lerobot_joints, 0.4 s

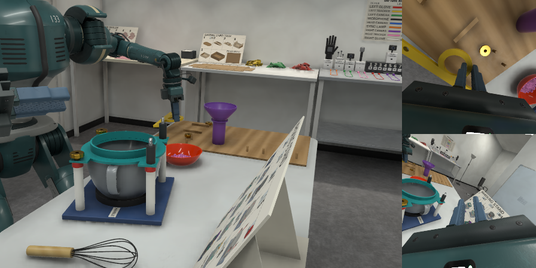R joints 69 57 -68 75 -13 61 -134, 568 -218 307, 24 97 -1, 69 -16 71, 20. L joints 103 132 -115 130 -110 78 -122, 184 496 75, 11 6 -99, 83 -55 6, 12. Torso joints 345. Base. Camera 1096 -540 439, -58 76 -29, 79 62 4
{"right_j1.pos": 68.9, "right_j2.pos": 57.3, "right_j3.pos": -68.5, "right_j4.pos": 74.7, "right_j5.pos": -12.6, "right_j6.pos": 60.8, "right_j7.pos": -134.1, "right_grip.pos": 18, "left_j1.pos": 103.1, "left_j2.pos": 132.1, "left_j3.pos": -115.2, "left_j4.pos": 130.4, "left_j5.pos": -110.1, "left_j6.pos": 78.0, "left_j7.pos": -121.9, "left_grip.pos": 11, "t1.pos": 345.1, "forward.pos": 0.0, "left.pos": 0.0, "turn_left.pos": 0.0}

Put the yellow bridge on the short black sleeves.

{"right_j1.pos": 69.1, "right_j2.pos": 57.3, "right_j3.pos": -68.5, "right_j4.pos": 74.8, "right_j5.pos": -12.7, "right_j6.pos": 60.7, "right_j7.pos": -133.9, "right_grip.pos": 18, "left_j1.pos": 108.9, "left_j2.pos": 118.2, "left_j3.pos": -105.0, "left_j4.pos": 140.0, "left_j5.pos": -100.0, "left_j6.pos": 97.1, "left_j7.pos": -69.3, "left_grip.pos": 0, "t1.pos": 343.6, "forward.pos": 0.0, "left.pos": 0.0, "turn_left.pos": 0.0}
